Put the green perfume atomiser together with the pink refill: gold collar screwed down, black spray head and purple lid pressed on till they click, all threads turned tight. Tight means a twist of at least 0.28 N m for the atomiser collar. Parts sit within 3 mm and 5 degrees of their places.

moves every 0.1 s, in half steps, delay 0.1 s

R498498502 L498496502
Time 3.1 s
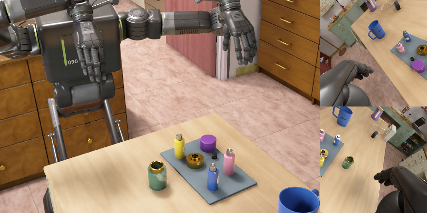C530 R447637546500600500533500405096t515488623i521606624m504606625r487607622l472604602e362600548 L551643576500600500467500595096t515512623i521394624m504394625r487393622l472396602e551645658

hold
Ri501500500r500489501l500498501
R496498500i502500500m501500500r500458494l502476507 L496498500
Ri502500500m502500500r502437467l506446496
Rm502500500r503450448l507440468
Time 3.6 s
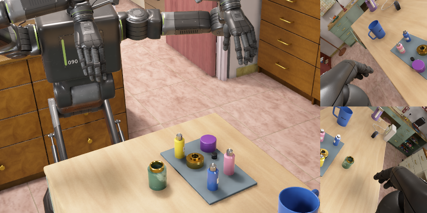C530 R447637546500600500533500405096t515488623i522605624m504606625r487589622l472597606e362600548 L551643576500600500467500595096t515512623i521394624m504394625r487393622l472396602e551645658

Rl505462455
Rl501489465
Rl500500486
Rr500501495l500501494
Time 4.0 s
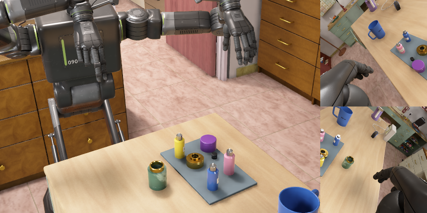C530 R446637546500600500533500405096t515488623i523606624m506606625r490539571l479538566e362600548 L550643576500600500467500595096t515512623i521394624m504394625r487393622l472396602e551645658

hold
Li501500500r500511501l500502501
Li502500500m501500500r500542494l502524507
Li502500500m502500500r502563467l506554496
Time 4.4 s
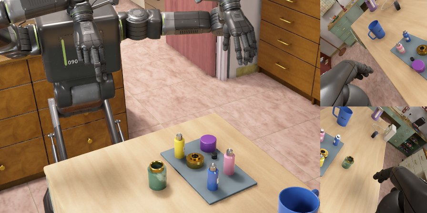C530 R447637546500600500533500405096t515488623i523606624m506606625r490540566l478539560e362600548 L550643576500600500467500595096t515512623i522394624m504394625r487401622l472398603e551645658

Lr503550448l507561468
Ll505538455
Ll501510465
Ll500500486
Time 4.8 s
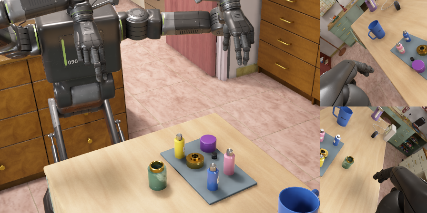C530 R447637546500600500533500405096t515488623i523606624m506606625r490540566l478539560e362600548 L550643576500600500467500595096t515512623i523394624m506394625r490460575l479463576e551645658

Ri500498501 Li501502501r500499495l500499494
R511508493503502490500t500506501i500491501m500494500 L492504483t500494501i501509501m500506500
R532522479506504475500t500511501i500487501m500488500 L484518453t500489501i500514501m500512500
R547546462509504463500t500508501i501493500m500488500 L480530430t500488501i500512500m500512500
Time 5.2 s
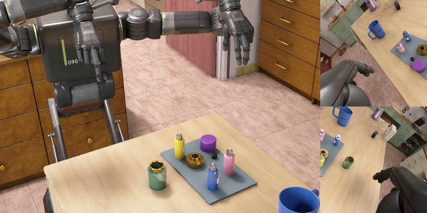C530 R447638546502600501532500405096t515489623i523602625m506605625r490540566l478539560e362600547 L550644575500600500467500595096t515511623i524398625m506395625r490460567l479461560e551645657

R547568447510504459500t500506500i501497500m500495500 L481536421t500487500i500510500m500512500
R541582442510506461500t500502500 L483536423t500488500i500511500m500512500
R535588441509506463500t500510501i500495500m500496500r500500498l500501499 L485536425t500487500i500511500m500512500
R529592439507504463500t500502500i500499500m500498500r500500499 L485536429t500487500i500511500m500512500
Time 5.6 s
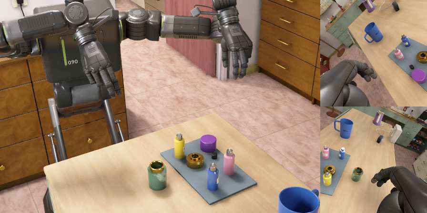C530 R458650536527596507529499404080t515499624i524593626m506595625r490540566l478539560e360614541 L547651560500600500468499595066t515494624i524414626m506412625r490460566l479461560e551649645

R524596438507504465500t500509500i499497500m500496500 L487538429t500489500i500505500m500511500
R522598434507506465500t500498500i500501500m501500500r500500501l501500501 L487538427t500497500i500506500m500505500
R522598432507506465500t500497500 L487540423t500498500m500504500
R518598430509506463500m500501500 L487538425t500501500i500501500m500501500
